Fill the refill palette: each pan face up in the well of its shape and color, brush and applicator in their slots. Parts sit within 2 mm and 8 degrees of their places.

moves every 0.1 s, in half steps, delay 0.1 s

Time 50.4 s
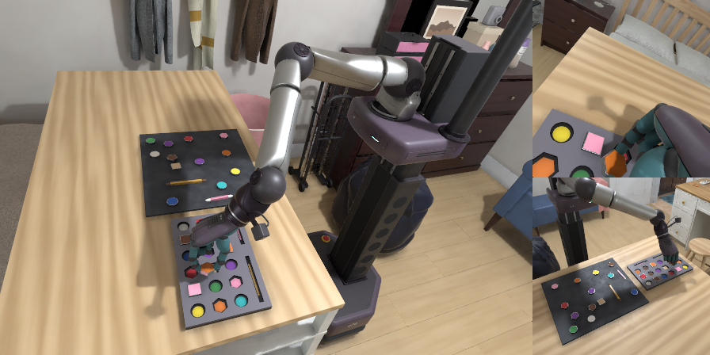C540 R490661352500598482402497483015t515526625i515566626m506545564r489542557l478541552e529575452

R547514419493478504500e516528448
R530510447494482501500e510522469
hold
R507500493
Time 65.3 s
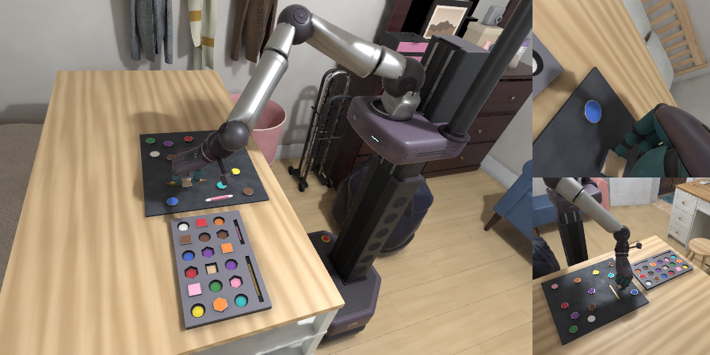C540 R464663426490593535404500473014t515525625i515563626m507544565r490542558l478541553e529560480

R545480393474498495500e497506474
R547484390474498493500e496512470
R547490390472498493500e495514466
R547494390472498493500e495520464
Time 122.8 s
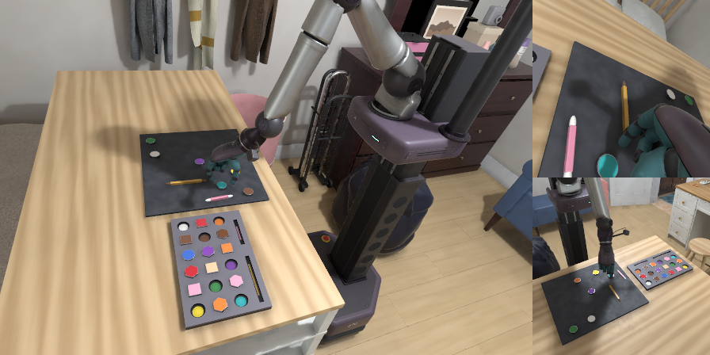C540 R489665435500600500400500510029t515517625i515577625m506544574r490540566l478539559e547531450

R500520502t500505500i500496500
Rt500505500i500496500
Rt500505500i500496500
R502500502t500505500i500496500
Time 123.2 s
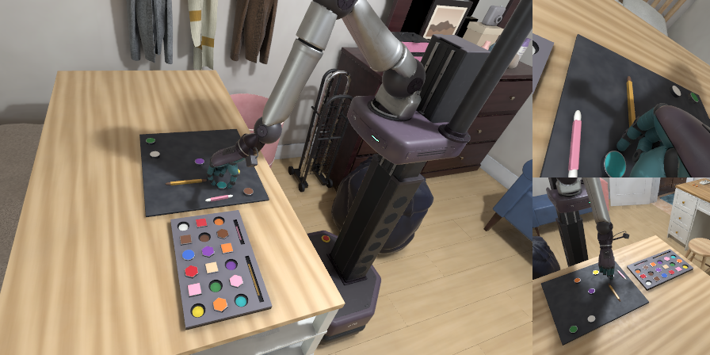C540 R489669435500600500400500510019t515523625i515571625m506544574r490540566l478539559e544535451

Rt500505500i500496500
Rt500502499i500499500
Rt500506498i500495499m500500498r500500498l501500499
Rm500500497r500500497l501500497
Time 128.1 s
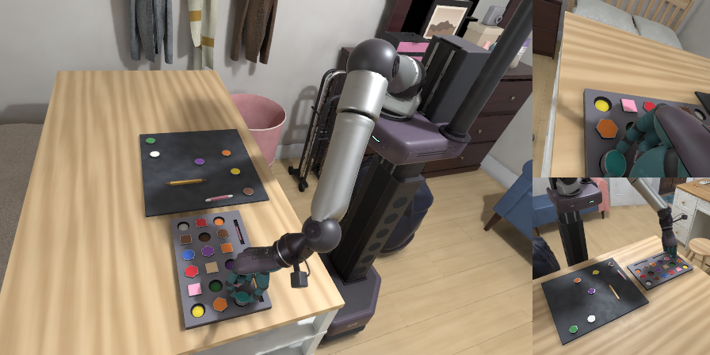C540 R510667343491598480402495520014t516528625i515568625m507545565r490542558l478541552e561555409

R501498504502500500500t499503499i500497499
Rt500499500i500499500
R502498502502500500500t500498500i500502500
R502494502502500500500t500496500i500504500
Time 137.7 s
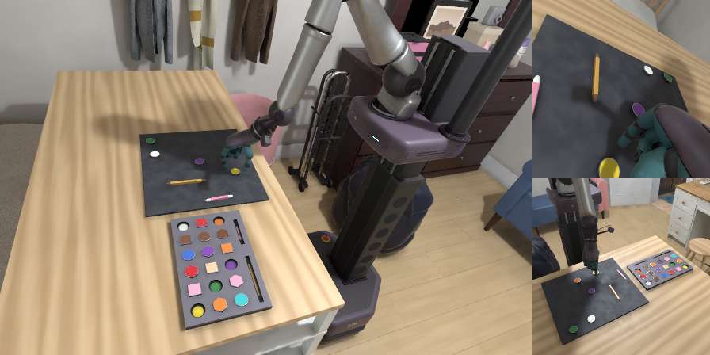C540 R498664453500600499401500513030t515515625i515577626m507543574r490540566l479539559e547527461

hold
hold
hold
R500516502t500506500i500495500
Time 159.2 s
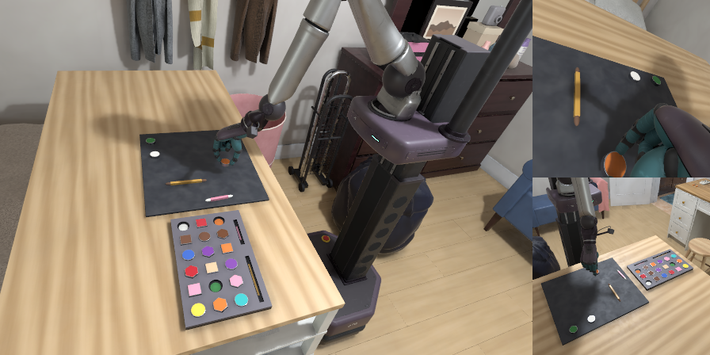C540 R490660450497600494403498523016t515524624i515566625m507544565r490541558l478541553e549526458

R505498374491502504500
R505500374491500506500
R505502374493500506500
R505508374493500506500
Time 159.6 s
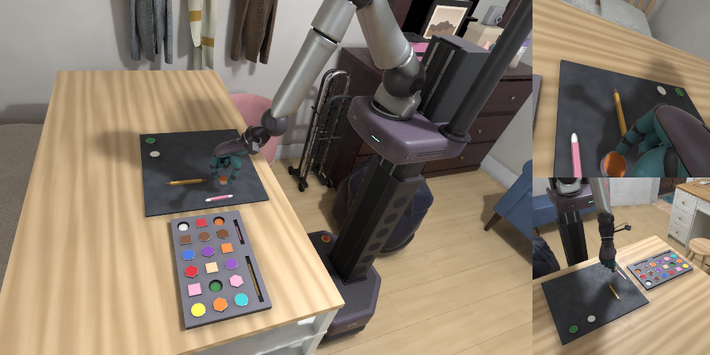C540 R490659428494599489403497524016t515525625i515566625m507545564r490541558l478542552e552528444

R505514376493500504500
R506516391491502504500
R505518413491502504500
R503514444493500504500
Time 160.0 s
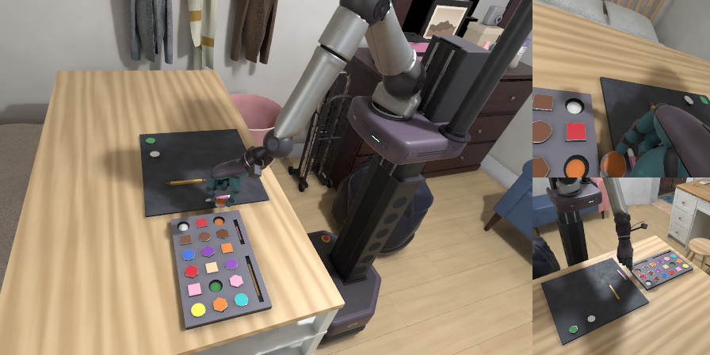C540 R491661406492598484403496525016t515525625i515566625m507545564r490541558l478542552e556533431

R503508473
hold
R502498500
hold
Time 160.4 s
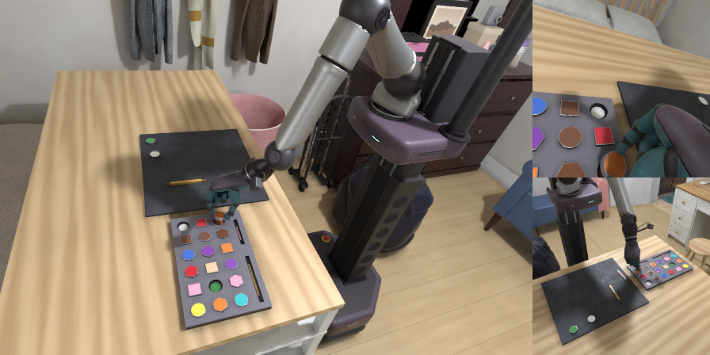C540 R491663399490598481403495525016t515525625i515566625m507545564r490541558l478542552e555536428

hold
hold
hold
R499498504
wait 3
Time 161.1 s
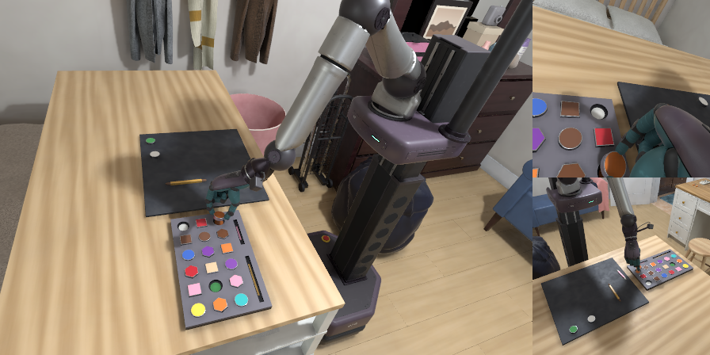C540 R491663399490598481403495525016t515525625i515566625m507545564r490541558l478542552e555536428

R501506504
R501514504
R501520504
R501520504
R503514504
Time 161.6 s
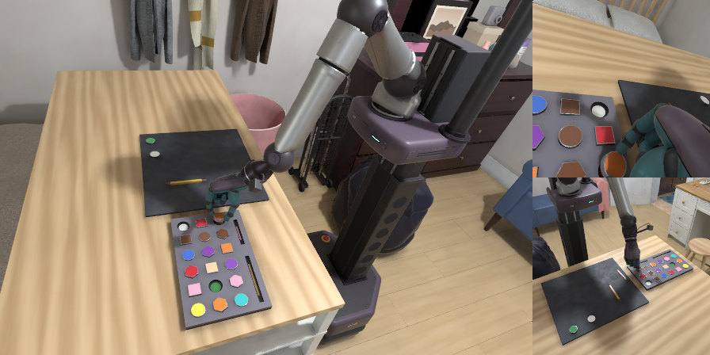C540 R491665399490598481403495525016t515525625i515566625m507545564r490541558l478542552e554538428

R503506505
R504500507
R504500509
hold
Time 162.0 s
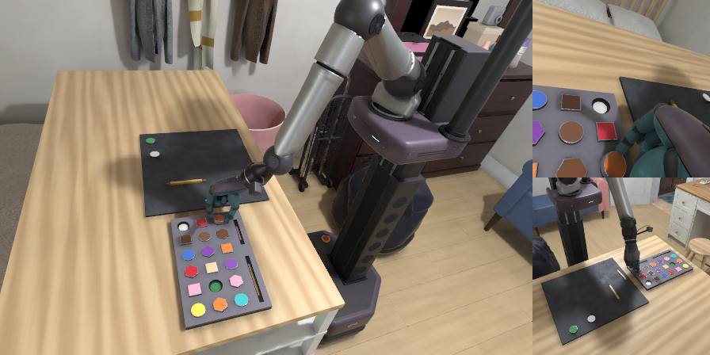C540 R491667399490598481403495525016t515525625i515566625m507545564r490541558l478542552e553539428

hold
hold
Rt501506499i501495499r500501500
R502498502502500500500t500502500i500498500
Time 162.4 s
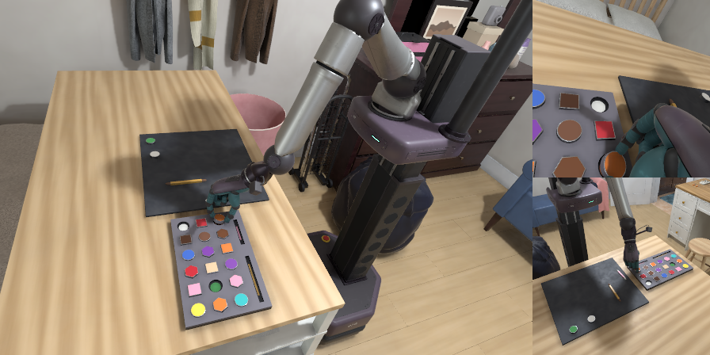C540 R491667400490598481403495525016t515525625i515566625m507545564r490542558l478542552e553539428

Rt500499500i500501500r500499500
R502494502t500497500i500503500r500499500
R500486502t500495500i500505500
R497478507502500500500t500491500i500510500m500499504r500500503l500499502
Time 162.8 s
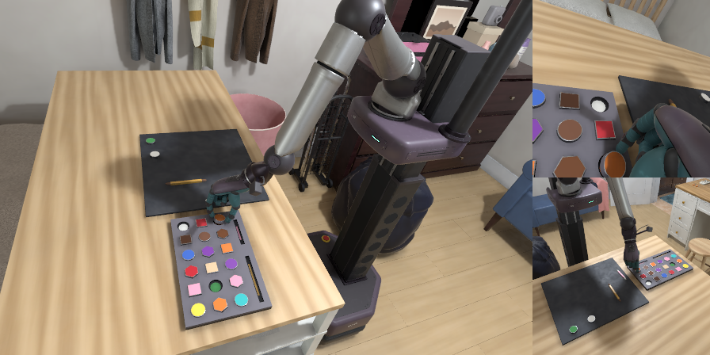C540 R491667400490598482403495525019t515523625i515568625m507545564r490541558l478542552e554539427

R482474522t500494500i500508500m500499507r500500504l501497503
R462474544506498499500m500499507r500499503l500499503
R440476567505498497500m500500505r500500502l500500502
R425478583505496497500r500500502l500500502
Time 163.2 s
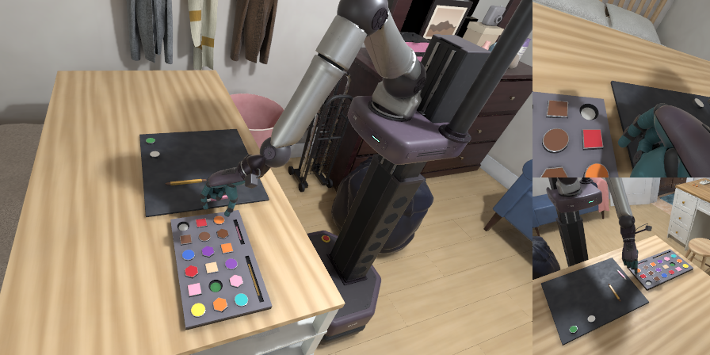C540 R487663404491598484403495524030t515516625i515577626m507543572r491541561l478540555e555536429

R418482590505496497500m500500502e470502543
R415486595507496496500r499500502l500500502e469510539
R415490595507496496500r499500502e471516528
R415492595505496497500r500500502l500500502e466520535
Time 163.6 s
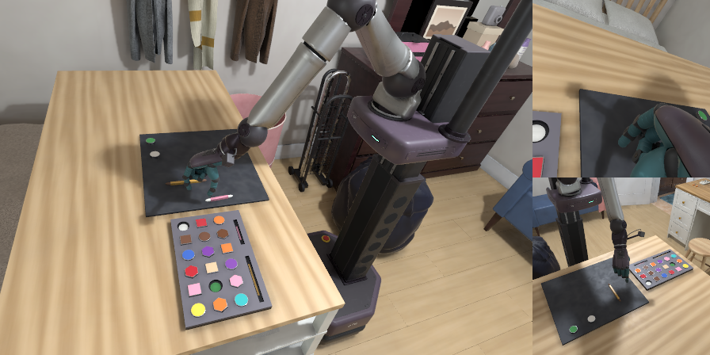C540 R473660419494599488402497522030t515515625i515578626m507543574r490541564l478540558e550536436

R415494595506496499500r500500502l501500501e454522565
R415496595506498499500
R415498595506498499500l501500501
R415500595507496496500
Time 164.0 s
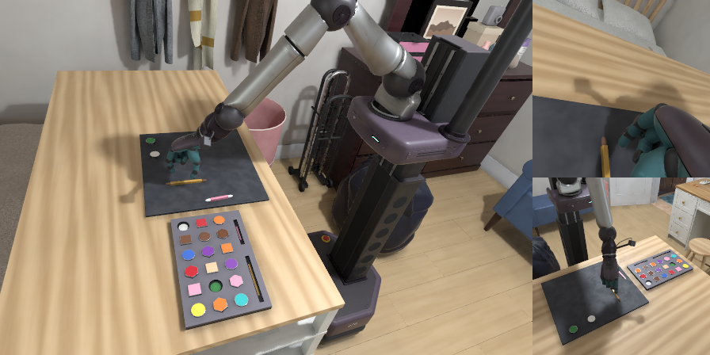C540 R460660433495600491402497520030t515515625i515578626m507543574r490541566l479540559e543539446

R415504595507496496500
R415504595507496496500
R415508593506496499500
R418512590506496499500
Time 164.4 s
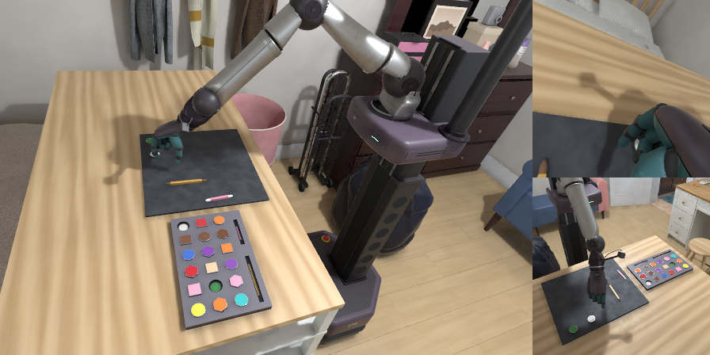C540 R443661451498600496402499518030t515515625i515578626m507543574r490541566l479539560e534547469

R434516575506496499500
R452516557505496497500
R474510532506496499500
R489504515
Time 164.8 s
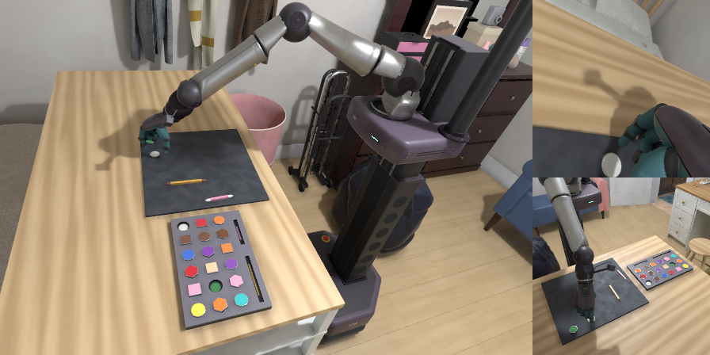C540 R433663463500600499401500516030t515515625i515578626m507543574r490541566l479539560e530560484

hold
hold
hold
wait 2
R504498497
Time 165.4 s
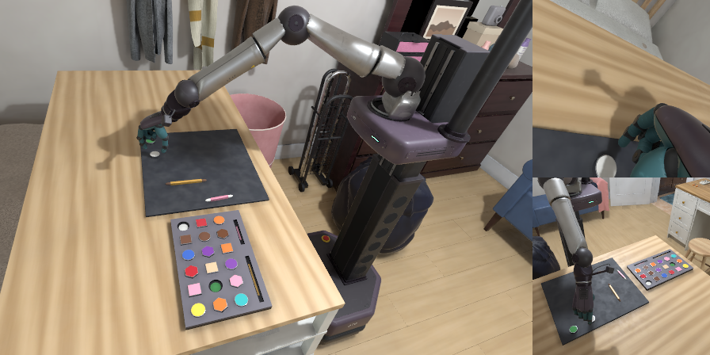C540 R431664465500600501401500515030t515515625i515578626m507543574r490541566l479539560e529562485

hold
R504498497
R504498499
hold
hold
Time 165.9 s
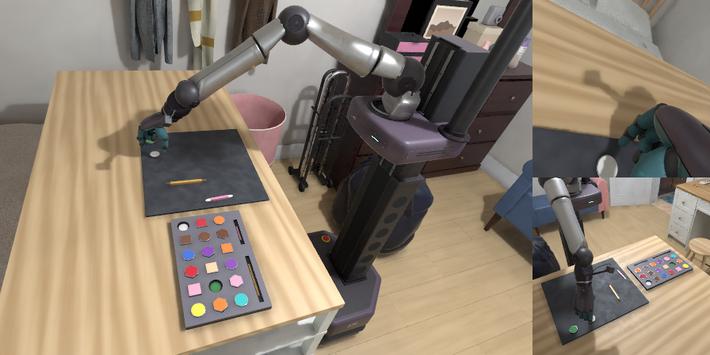C540 R431664464500600501401500515030t515515625i515578626m507543574r490541566l479539560e529562484

hold
R502514502t500506500i500495500e496512493
R502528502e494522491
R502530502t500505500i500495500e494522489
R502520502t500505500i500495500
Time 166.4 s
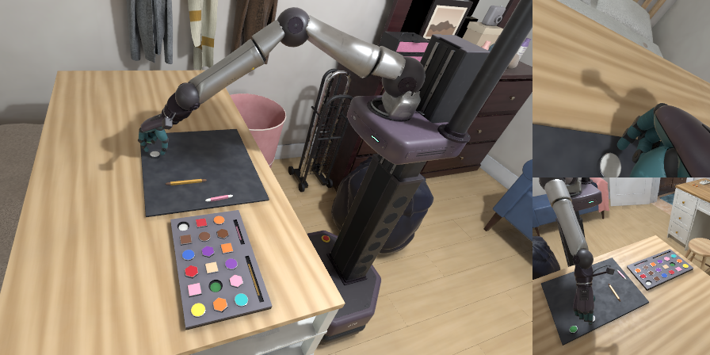C540 R431667464500600500401500515023t515520625i515573626m507543574r490541566l479539560e529563484

R502508500t500505500i500495500
Rt500505500i500494500
Rt500505500i500494500
Rt500502499i500498499
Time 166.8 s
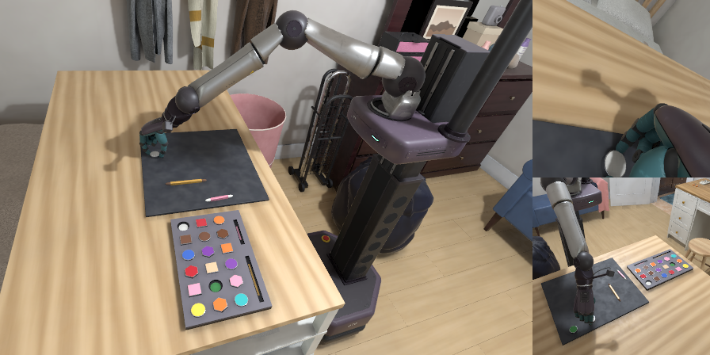C540 R431669465500600500401500515016t515525625i515568626m507543574r490541566l479539560e528565483

Rt500506498i501494498m500500498r500500498l500500498
Rm500500497r500500497
Rt500507499m500500497r500500497l500500497
Rm500500497r500500497
R502490502t501507499i501493499m500500497r500500497l501500498
R502476500t501508498m500500497r500500497l501501498
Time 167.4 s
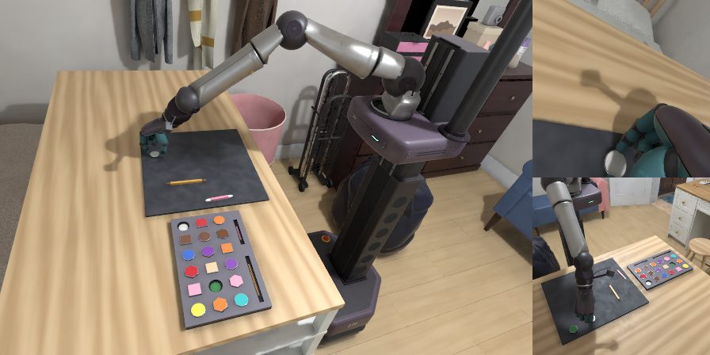C540 R431669464500600501401500515015t515526624i515567625m507543571r490541563l479540557e528565483

R509464486498502500500m500500497r500500497l500501498
R523458461494504501500m500500497l500500498
R537462431493506504500t500507499i500492498r500501498l500500498
R550468406493508504500m500501498l500501498
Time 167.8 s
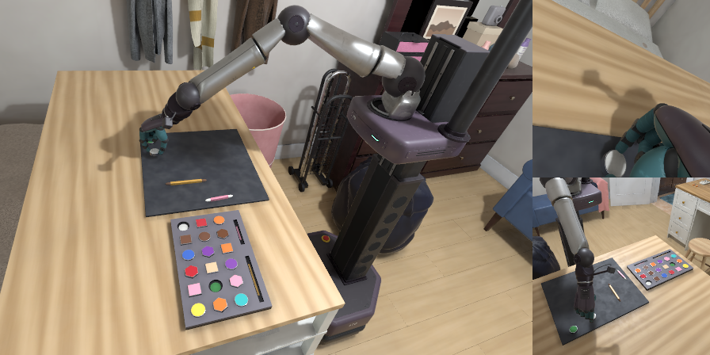C540 R432665462499600499401500516014t515526624i516568626m507543567r490541559l479540554e529560482

R560476392493510504500e521442404
R562482385493510504500
R564486383493510504500
R564490383493510504500
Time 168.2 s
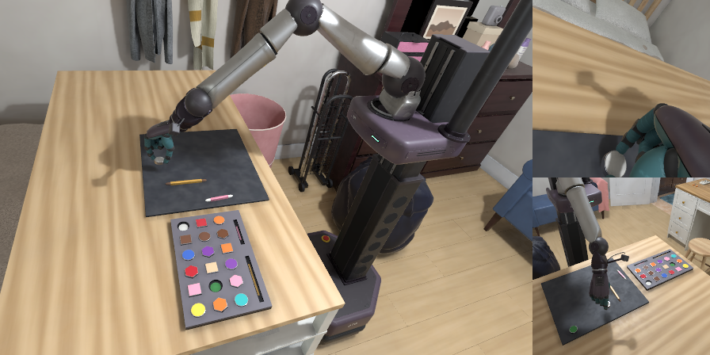C540 R441660445497600495402498521015t515526625i515567625m507544565r490541558l478541552e533550467

R564494383493510504500r500501499
R564498383493510504500e533486401
R561500381493510506500e536492405
R563502381493510506500e535498411
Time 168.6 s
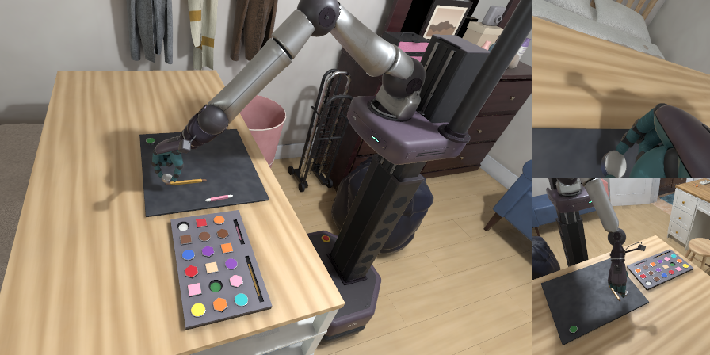C540 R452659424494599490404497527015t515526625i515567625m507544565r490542557l478541552e538545451

R564508383493510504500e535506419
R564512385493510504500
R556518397493510504500
R544518417491510504500
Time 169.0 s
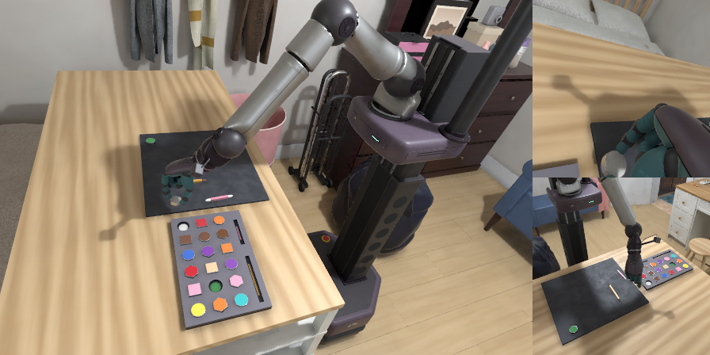C540 R462660403491599487406496533015t515526625i515567625m507544565r490542557l478541552e544545435

R530514449493508504500
R516508476
hold
hold
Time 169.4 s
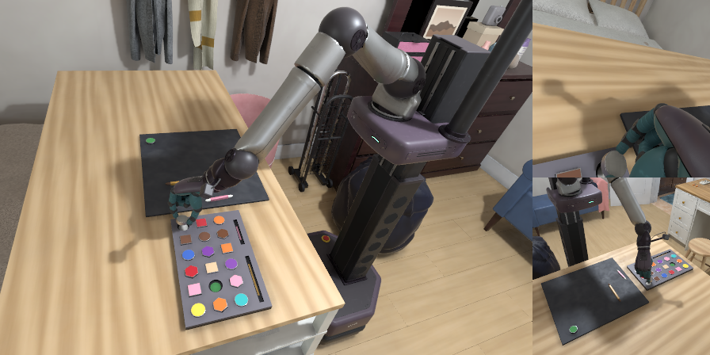C540 R468663392488598483407495537015t515526625i515567625m507544565r490542557l478541552e548548428

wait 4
R501498504
hold
hold
R501506506
R501514506
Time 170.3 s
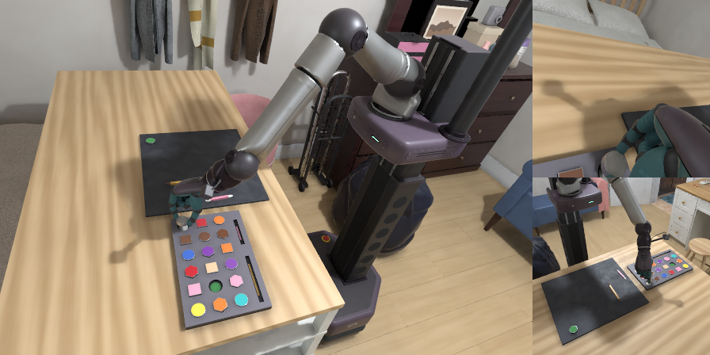C540 R468663391488598483407495538015t515526625i515567625m507544565r490542557l478541552e548548428

R501520504
R500518502
R503514504
R506508507
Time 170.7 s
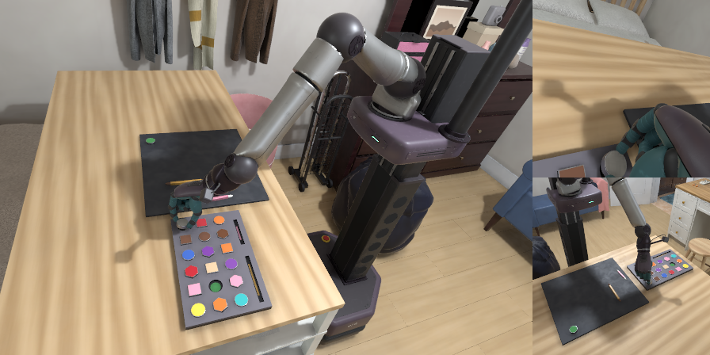C540 R468667392488598483407495538015t515526625i515567625m507544565r490542557l478541552e547550427

R506502507
R506498507
R503498505
hold
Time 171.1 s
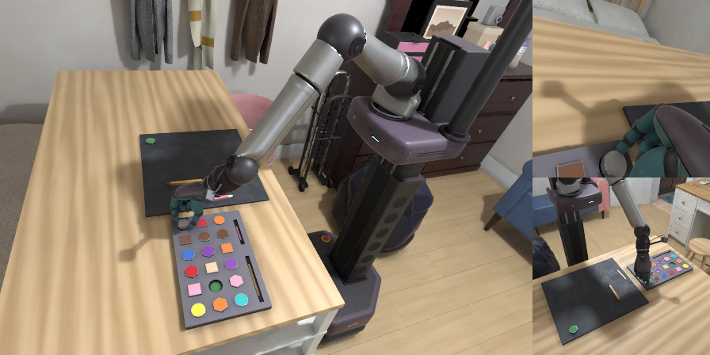C540 R468667392488598483408495538015t515526625i515567625m507544565r490542557l478541552e547551427

hold
Rt500504499i501496499
Rt499500500i500500501
R501498504502500500500t500498500i500502500
R500494502t500496500i500504500
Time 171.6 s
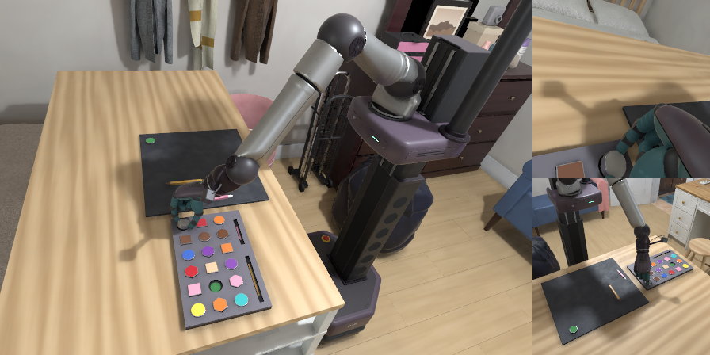C540 R468667392488598483407495538016t515526625i515568625m507544565r490542557l478541552e547550427

R500486502t500490500i500510499m500500502r500500502l500500502
R499478506i500508500m500499505l501498503
R490474529502500500500t500495500m500500506r500497504l501498503
R475474556504498497500m499500506r500497504l500500502
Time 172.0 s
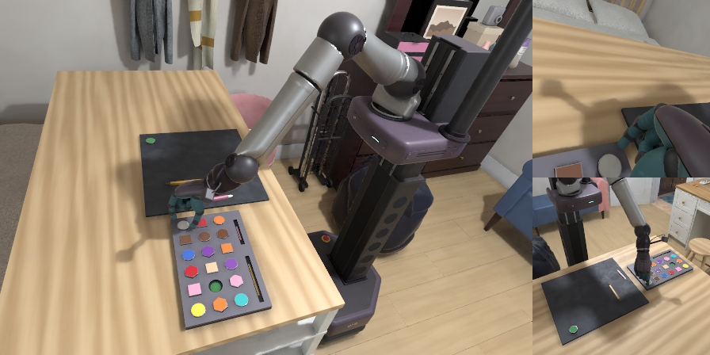C540 R468666393488598484407495538029t515517625i515577625m507544567r490542559l478541554e547549427

R460476584505496497500m499500504r500498504l500500502
R450480604505496495500m500500503e474484561
R446484613505496497500r500500502l500500502
R444486616505496497500m500500501l500500502
